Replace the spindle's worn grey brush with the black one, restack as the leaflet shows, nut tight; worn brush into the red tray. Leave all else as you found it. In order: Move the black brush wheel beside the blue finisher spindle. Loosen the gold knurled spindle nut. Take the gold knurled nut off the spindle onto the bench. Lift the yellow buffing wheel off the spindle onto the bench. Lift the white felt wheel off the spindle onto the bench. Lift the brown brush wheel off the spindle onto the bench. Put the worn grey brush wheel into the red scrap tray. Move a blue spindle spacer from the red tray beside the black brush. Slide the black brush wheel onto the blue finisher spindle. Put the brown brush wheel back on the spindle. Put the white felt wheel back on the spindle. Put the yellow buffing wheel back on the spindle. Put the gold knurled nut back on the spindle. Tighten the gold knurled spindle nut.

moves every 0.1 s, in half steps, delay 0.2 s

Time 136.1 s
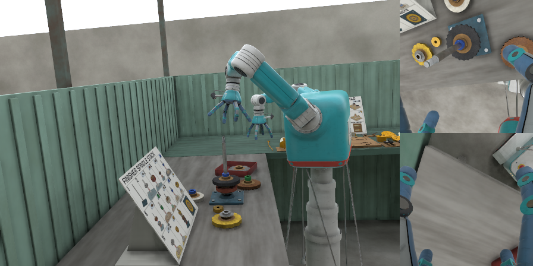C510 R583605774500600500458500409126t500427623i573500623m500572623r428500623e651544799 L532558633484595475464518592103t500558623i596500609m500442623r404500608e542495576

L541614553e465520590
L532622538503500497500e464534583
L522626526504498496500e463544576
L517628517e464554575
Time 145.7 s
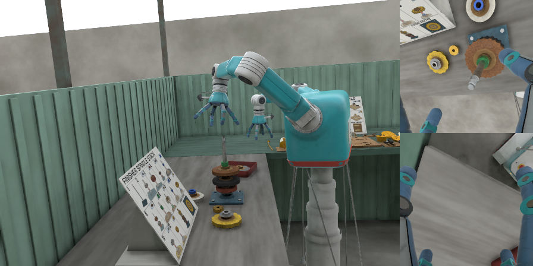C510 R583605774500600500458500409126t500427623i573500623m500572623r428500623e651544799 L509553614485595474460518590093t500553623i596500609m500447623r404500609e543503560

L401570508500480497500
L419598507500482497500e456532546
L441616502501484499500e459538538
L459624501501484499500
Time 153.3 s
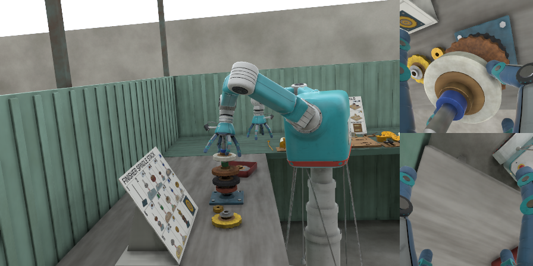C510 R583605774500600500458500409126t500427623i573500623m500572623r428500623e651544799 L518589612483595473465520591060t500537622i579500621m500464622r425500622e536511561

L503504497
L501504499
hold
Lt500475491i499500501m500537485
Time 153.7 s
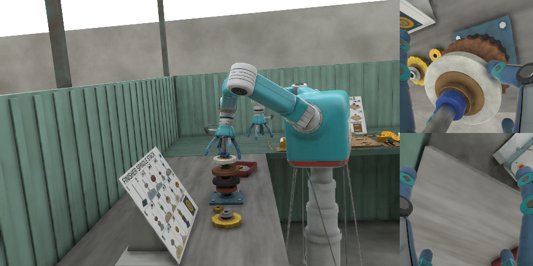C510 R583605774500600500458500409126t500427623i573500623m500572623r428500623e651544799 L518590612483595472465520591060t500537622i579500621m500463622r425500622e536512561

Lt500479495i498500501m500533490r500500501
Lt500497503i496500501m500510502r501500501
Lt500521504i495500501m500482505r502500501
Lt500533500i496500501m500470501
Li498500501m500466499
Lt500519497
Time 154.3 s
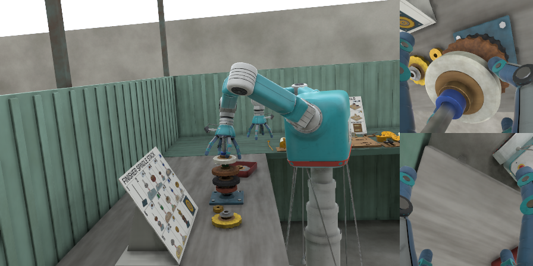C510 R583605774500600500458500409126t500427623i573500623m500572623r428500623e651544799 L518589613483594472465521591087t500554627i574500622m500453627r427500623e536511562

Lm500487496
L503496500m500495498
L501492499t500501499m500498499
L500470500
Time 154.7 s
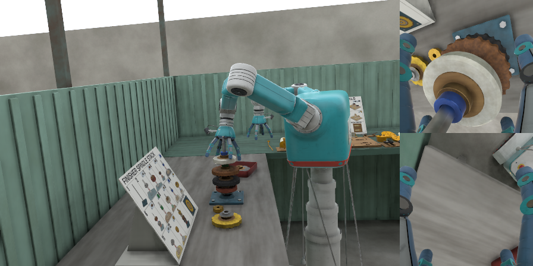C510 R583605774500600500458500409126t500427623i573500623m500572623r428500623e651544799 L518591612483595472465520591126t500573624i573500623m500428623r427500623e536512561

L500440500
L500402500e531472483
L500378500e535466485
L501380499500498500500e531472489
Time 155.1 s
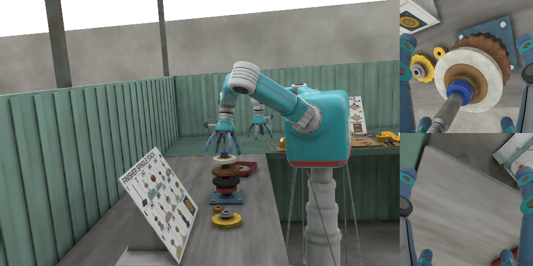C510 R583605774500600500458500409126t500427623i573500623m500572623r428500623e651544799 L518578612483595473465520592126t500573623i573500623m500427623r427500623e540509558

L500400492e524482487
L497434469501496499500
L495464438506494497500
L492490401507490496500
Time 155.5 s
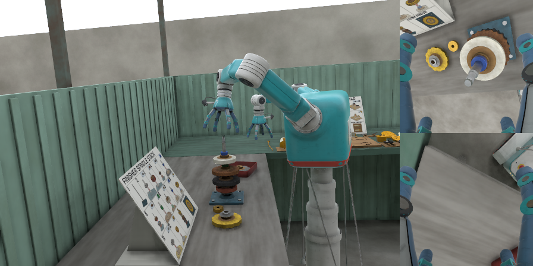C510 R583605774500600500458500409126t500427623i573500623m500572623r428500623e651544799 L518557609484595474464519591126t500573623i573500623m500427623r427500623e546505554

L492508375510486496500
L492526367513484493500
L492542370513482493500
L492562378511482494500
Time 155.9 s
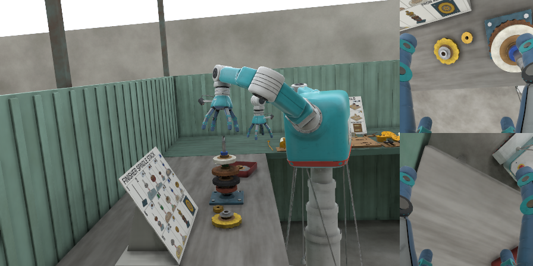C510 R583605774500600500458500409126t500427623i573500623m500572623r428500623e651544799 L516559585490598481456513589126t500573623i573500623m500427623r427500623e557522534

L494580391511484494500
L494598408513484496500
L495612424511484497500
L498620441510486499500
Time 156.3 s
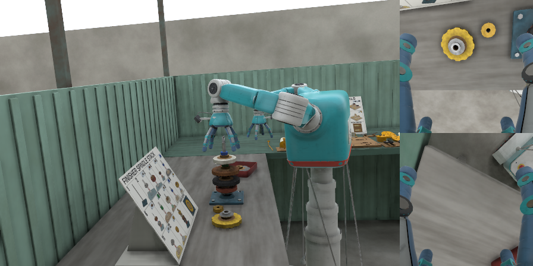C510 R583605774500600500458500409126t500427623i573500623m500572623r428500623e651544799 L515577561497599490445507583126t500573623i573500623m500427623r427500623e571538523

L500626455509488497500
L500630469509488497500e504480501
L500626480508490500500e486460508
L501598490506494500500e469464514
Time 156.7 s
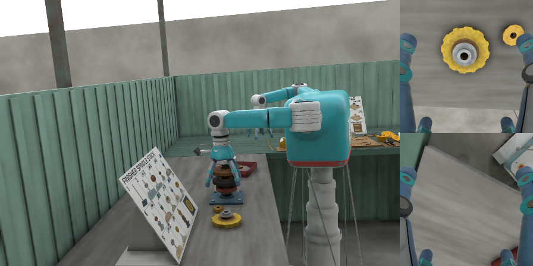C510 R583605774500600500458500409126t500427623i573500623m500572623r428500623e651544799 L514605551500600497437503578126t500573623i573500623m500427623r427500623e577540521

L503566497506496500500e470476513
L503534500
hold
L500498500
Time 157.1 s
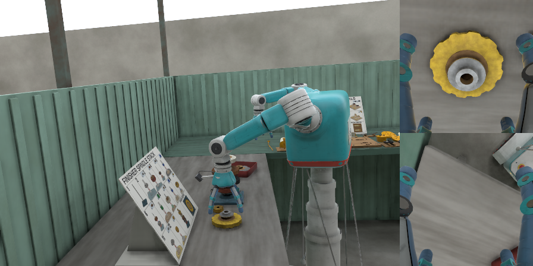C510 R583605774500600500458500409126t500427623i573500623m500572623r428500623e651544799 L514621550500600500434500575126t500573623i573500623m500427623r427500623e572534523

hold
hold
hold
L500520500t500490500i491500500m500509500r510500500
L500542500t500487500i488500500m500513500r513500500
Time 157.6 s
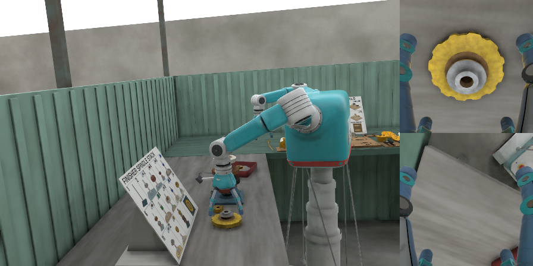C510 R583605774500600500458500409126t500427623i573500623m500572623r428500623e651544799 L514621550500600500434500575126t500573623i573500623m500427623r427500623e572534523

L500550500t500488500i489500500m500512500r512500500
L501546501t500492500i490500500m500511500r512500500
L503532500t500494500i489500500m500510500r505500500
L501514499t500495500i496500500m500501500r501500500
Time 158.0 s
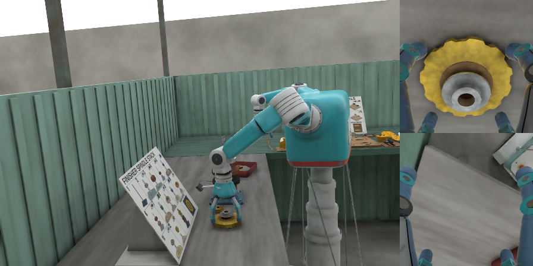C510 R583605774500600500458500409126t500427623i573500623m500572623r428500623e651544799 L514632550500600500434500575105t500559623i560500624m500440623r441500623e565533526

L501504499t500500501i492500501m500510501r510500501
Lt500487503i473500500m500529500r531500499
Lt500474500i455500493m500546492r547500491
Lt500470498i452500491m500548490r549500489
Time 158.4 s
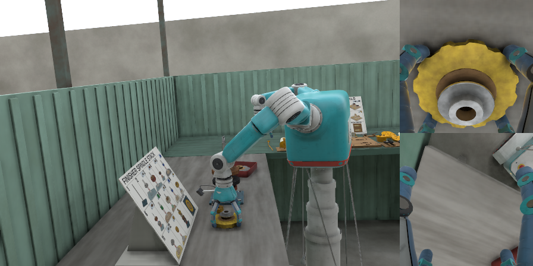C510 R583605774500600500458500409126t500427623i573500623m500572623r428500623e651544799 L514633550500600500435500576102t500558624i558500623m500443623r443500623e564533526

hold
hold
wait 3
L500486500
L500470500
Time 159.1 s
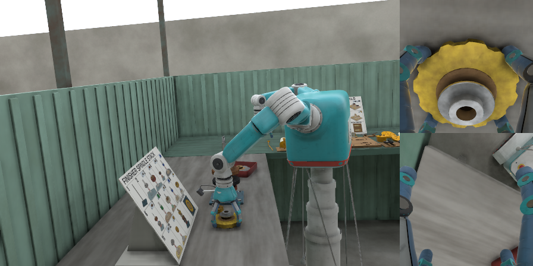C510 R583605774500600500458500409126t500427623i573500623m500572623r428500623e651544799 L514633550500600500435500576099t500557624i557500623m500444623r444500623e564533526

L501446501e530492490
L501428501e537490489
L501412501500502500500
L497398506500504500500
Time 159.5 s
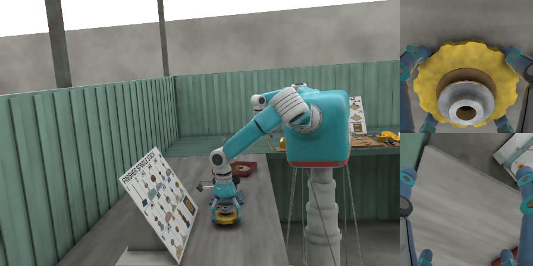C510 R583605774500600500458500409126t500427623i573500623m500572623r428500623e651543799 L514625550500600500434500575099t500557624i557500623m500444623r444500623e570532524

L499392507500506500500
L501392513500508500500
L501394518499508499500
L501394524499508499500
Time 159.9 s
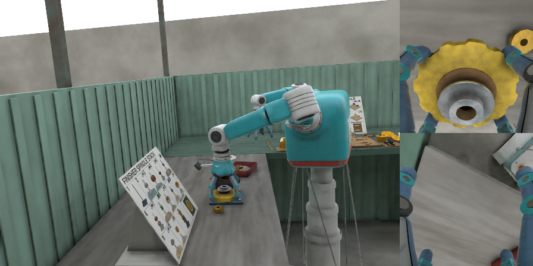C510 R583605774500600500458500409126t500427623i573500623m500572623r428500623e651543799 L514604551499600500437499578099t500557624i557500623m500444623r444500623e578532522

L501396533500508500500e490504501
L503400540500508500500
L503404548501510499500
L504410558501512499500i452501490r549501489
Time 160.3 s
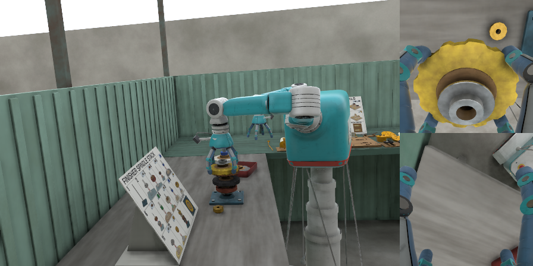C510 R583605774500600500458500409126t500427623i573500623m500572623r428500623e651543799 L514581557499600500442500582099t500557624i557500623m500444623r444500623e577532522

L507420569500512500500
L509430581500512500500
L509442589500512500500
L509454595501512499500
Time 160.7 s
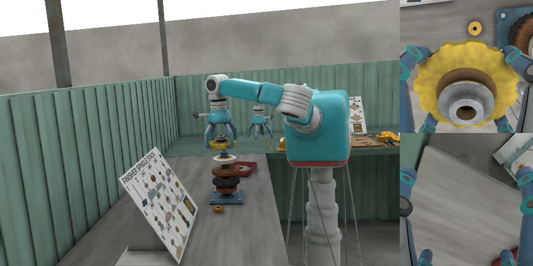C510 R583605774500600500458500409126t500427623i573500623m500572623r428500623e651543799 L516563570499600500449500586099t500557624i557500623m500444623r444500623e567528526

L511470599501512499500t500472498i452501490m499548490r548501489
L511482599500512500500i452501490m499548490r548501489
L509492589500510500500i452501490m499548490r548501489e447476546
L509502575501508499500i452501490r549501489e460478542
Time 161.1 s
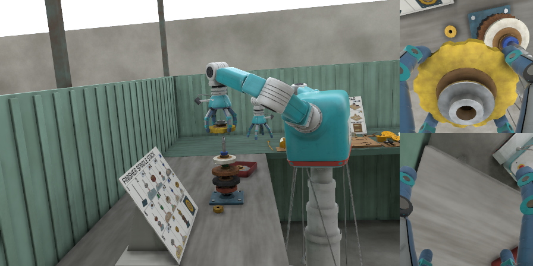C510 R583605774500600500458500409126t500427623i573500623m500572623r428500623e651543799 L517555591500600500458500591099t500557624i557500623m500444623r444500623e553523535

L508514554500506500500i452502490r549501489
L505524537500504500500i452502490m499547490r549502489
L504528521i452502490m499547490r549502489
L503526509i452502490m499548490r549502489
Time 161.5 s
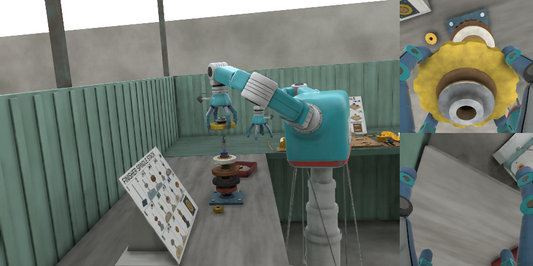C510 R583605774500600500458500409126t500427623i573500623m500572623r428500623e651544799 L519557606500600499463500593099t500557624i557500623m500444623r444500623e546520543

L501514501i452502490m499548490r549502489
Li452502490m499548490r549502489
Li452502490m499548490r549502489
Li452502490m499548490r549502489
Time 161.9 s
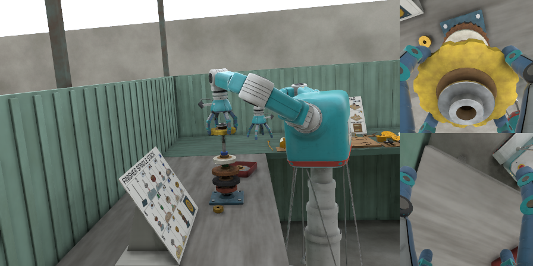C510 R583605774500600500458500409126t500427623i573500623m500572623r428500623e651544799 L519562608500600500463500593099t500557624i557500623m500444623r444500623e545521543

L503498500i452502490m499548490r549502489
L503508500500502500500i452502490m499548490r549502489
L504520499i452502490m499548490r549502489
L503528497i452502490m499548490r549502489
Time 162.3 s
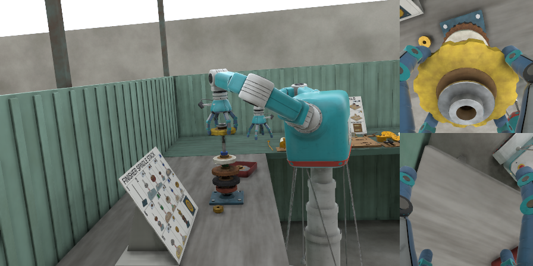C510 R583605774500600500458500409126t500427623i573500623m500572623r428500623e651544799 L519562608500600500463500593099t500557624i557500623m500444623r444500623e545521543

L501532499i452502490m499548490r549502489
L500534500i452502490m499548490r549502489
L500536500i452502490m499548490r549502489
L503542500i452502490m499548490r549502489
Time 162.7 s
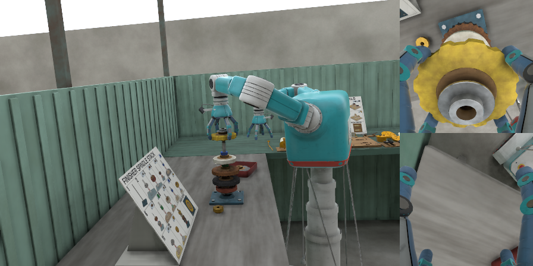C510 R583605774500600500458500409126t500427623i573500623m500572623r428500623e651544799 L519569608500600500464500593099t500557624i557500623m500444623r444500623e545523542

L504546499i452502490m499548490r549502489
L503538500i452503490m499548490r549502489
L503526500i452503490m499548490r549503489
L503512500i452503490m499548490r549503489
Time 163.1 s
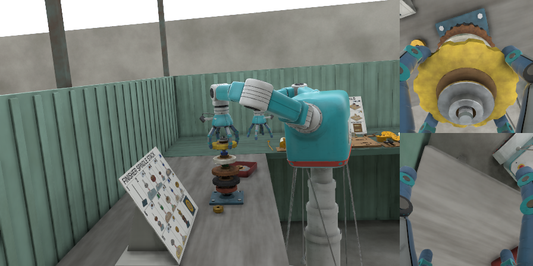C510 R583605774500600500458500409126t500427623i573500623m500572623r428500623e651544799 L519579608500600500464500593099t500557624i557500623m500444623r444500623e545525541

Li452503490m499548490r549503489
Li451503490m499548490r548503489
L503500500501500499500i451503490m499548490r549503489
Li451503490m499548490r549503489
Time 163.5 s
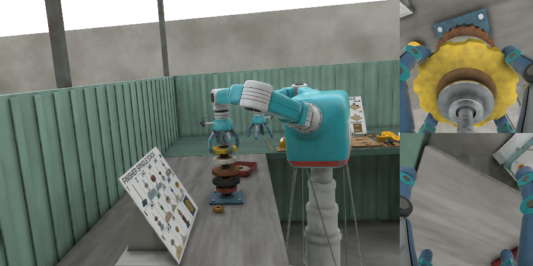C510 R583605774500600500458500409126t500427623i573500623m500572623r428500623e651544799 L519581608500600500464500593099t500557624i557500623m500444623r444500623e544525541

Lt500479500i462502496m499537495r538502495
Lt500493501i487501501m500513501r513501501
Lt500501500i501500500m500499500r499500500
L501498499t500502500i502500500m500498500r498500500
L501496499t500503500i503500500m500497500r497500500
Lt500504500i503500500m500497500r496500500
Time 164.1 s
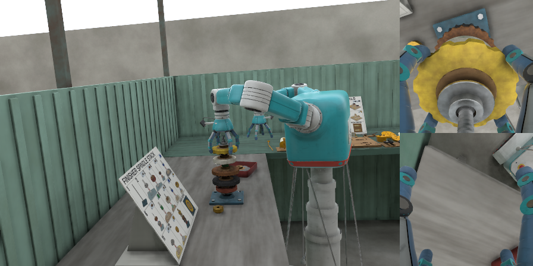C510 R583605774500600500458500409126t500427623i573500623m500572623r428500623e651544799 L519581608500600500464500593105t500559624i560500623m500441623r441500623e545525541

L501492501t500510499i510500500m500490500r490500500
L501476501t500508499i508500500
L500460500t500505499m500494500
L500442497
L501430499
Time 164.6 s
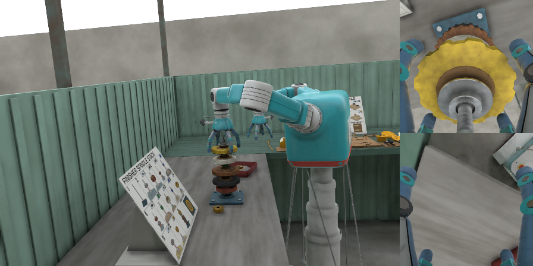C510 R583605774500600500458500409126t500427623i573500623m500572623r428500623e651544799 L519578608500600500464500593123t500568624i568500623m500432623r432500623e545525541

L500438500
L500454500
L501476499e503490503
hold
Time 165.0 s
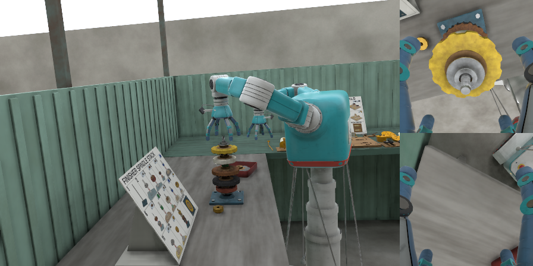C510 R583605774500600500458500409126t500427623i573500623m500572623r428500623e651544799 L519565608500600500464500593124t500569623i569500623m500432623r431500623e545522542

hold
L500498500
L500494500499498501500t500495500i496500500m500504500r504500500
L497476491499490501500t500487500i488500500m500512500r512500500
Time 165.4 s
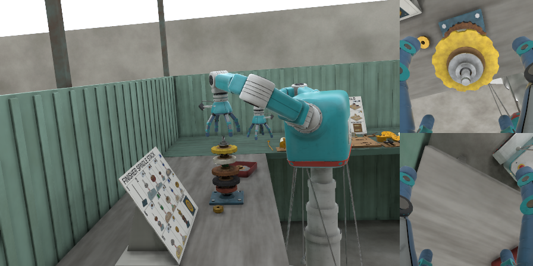C510 R583605774500600500458500409126t500427623i573500623m500572623r428500623e651544799 L519564608500600500464500593124t500569623i569500623m500432623r431500623e546521542

L493458479500478500500r512500500
L485462453500448500500t500491500i489500500m500511500r511500500
L476478428500418500500t500495500i489500500m500511500r512500500
L472504418500402500500t500496500i489500500m500511500r512500500
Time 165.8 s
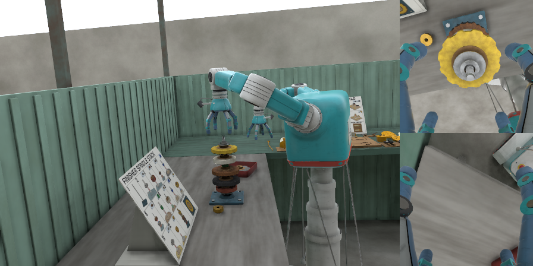C510 R583605774500600500458500409126t500427623i573500623m500572623r428500623e651544799 L518558605500600500452500588102t500557623i558500623m500442623r442500623e548521540

L474530419499396501500t500496500i489500500m500511500r512500500
L475558429497394500500t500494500i490500500m500510500r505500500
L479582439500394500500t500492500i495500500m500505500r505500500
L485606450500396500500t500491500i496500500m500504500r504500500
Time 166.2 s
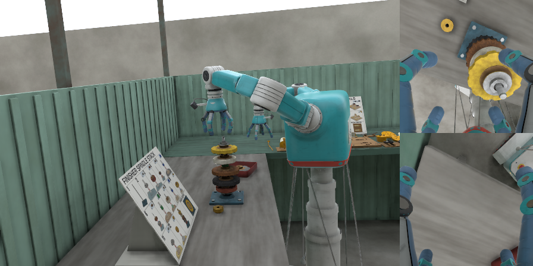C510 R583605774500600500458500409126t500427623i573500623m500572623r428500623e651544799 L512562588500600500405500532084t500552623i546500623m500454623r455500623e556526532

L490622459499400501500t500502500r502500500
L493630470499408501500t500494499i485500497m500514497r515500497
L496632479500418500500t500497500i499500500m500501500r501500500
L497632486500428500500t500491499i491500498m500508498r509500498
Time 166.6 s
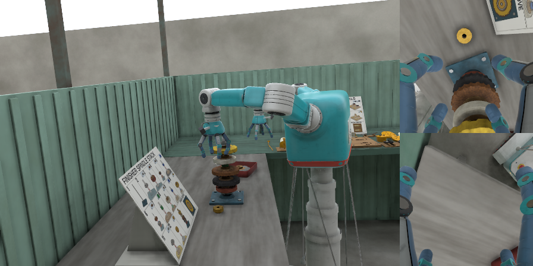C510 R583605774500600500458500409126t500427623i573500623m500572623r428500623e651544799 L508586578500600500410500457074t500546623i541500623m500459623r458500623e561529529

L500626492500436500500t500498500i506500501m500494501r494500501
L501600496500450500500
L503568497499466501500
L501534499499484501500e486502508
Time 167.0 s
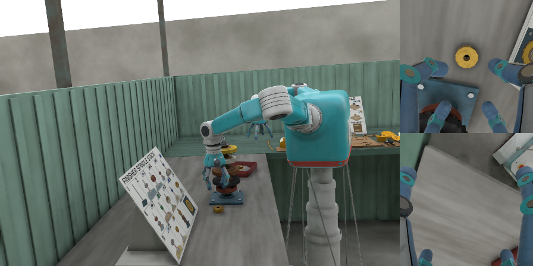C510 R583605774500600500458500409126t500427623i573500623m500572623r428500623e651544799 L507615575501600500443501418062t500540623i536500623m500464623r464500622e555532531

Lr499500500e494494506
L499496501501500501500
hold
hold
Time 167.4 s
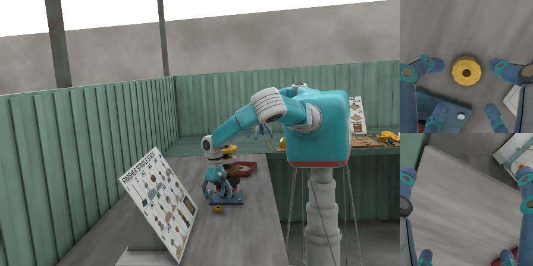C510 R583605774500600500458500409126t500427623i573500623m500572623r428500623e651544799 L507622575500600500453500412067t500540623i540500623m500460623r459500623e553533532

L503518497t500496500i496500500m500504500r504500500
L503538497t500488500i488500500m500512500r512500500
L503546500i488500500m500512500
L503542500t500488500i488500500m500512500r512500500
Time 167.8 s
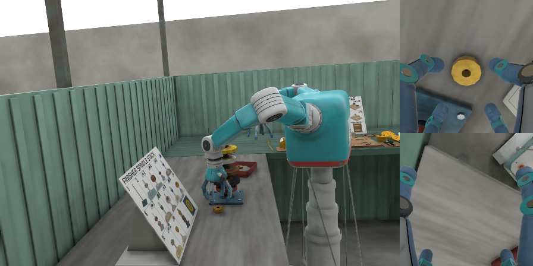C510 R583605774500600500458500409126t500427623i573500623m500572623r428500623e651544799 L507625575500600500453500412064t500539623i539500623m500461623r461500623e551533533

L501528499t500489500i489500500m500512500r512500500
L501512499t500493498i490500497m500511497r510500497
Lt500485493i477500489m500523489r523500489
L501500501t500477486i467500479m500533478r533500479
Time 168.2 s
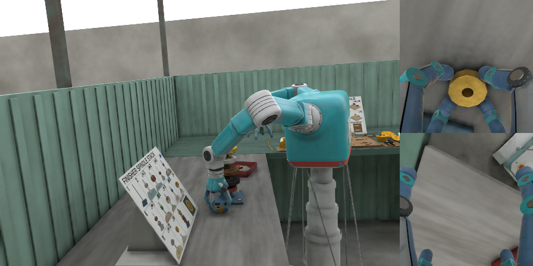C510 R583605774500600500458500409126t500427623i573500623m500572623r428500623e651544799 L507633575500600500453500412036t500525623i525500623m500475624r474500623e548535535

Lt500479489i471500483m500529482r529500483
Lt500483491i476500487m500525486r525500487
hold
hold
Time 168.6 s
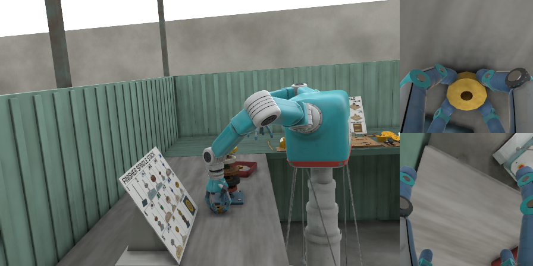C510 R583605774500600500458500409126t500427623i573500623m500572623r428500623e651544799 L508633575500600500453500412033t500523622i523500622m500477622r476500622e548535535

hold
L500470500
L500438500
L500402500500494500500
L501376501499490499500t500481491i474500486m500527485r527500486
